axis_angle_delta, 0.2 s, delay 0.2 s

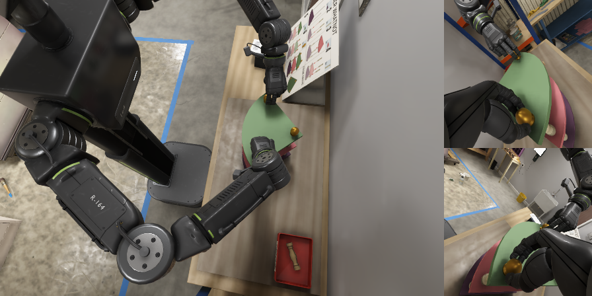R 503 -85 263, 1 0 -100, -23 97 0, 20, tips 12 21 104, 20 52 105, 5 54 104, -9 34 51, -18 33 46. L 519 124 263, 0 1 -100, -26 97 1, 19, tips 13 -23 104, 20 -56 105, 5 -52 105, -8 -36 47, -18 -35 43. Base. Camera 491 -308 941, -14 32 -94, 98 17 -8

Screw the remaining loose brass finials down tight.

right position: 0.1 0.1 0.0; rotation: 0.01 0.00 -1.00 38.2; gripper: 0.5; thumb: 0.3 1.9 -0.5; index: -0.2 -0.9 -0.3; middle: 0.0 -0.7 -0.2; ring: 0.0 0.1 -0.2; little: 0.0 0.1 -0.3
left position: -0.1 -0.4 0.0; rotation: -0.02 -0.01 -1.00 38.8; gripper: 0.3; thumb: 0.0 -1.7 -0.6; index: -0.1 1.0 -0.3; middle: -0.1 0.8 -0.3; ring: 0.0 0.0 -0.1; little: 0.0 0.0 0.0
base: 0.0 0.0 0.0
